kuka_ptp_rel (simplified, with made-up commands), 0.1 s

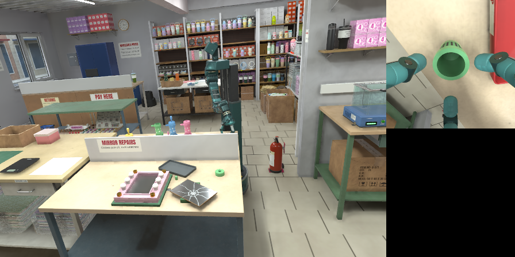R joints -69 48 68 13 -78 162, 266 564 92, 0 0 -100, -2 -100 0, 62, tips 0 -39 153, 34 19 152, -34 20 153. Torso joints 656. Base. Camera 1218 2083 827, -37 -86 -35, -90 42 -9

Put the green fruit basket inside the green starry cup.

PTP_REL {A1 -0.03, A2 -0.51, A3 -0.39, A4 -0.05, A5 1.09, A6 -0.29}
GRIP(62.2)
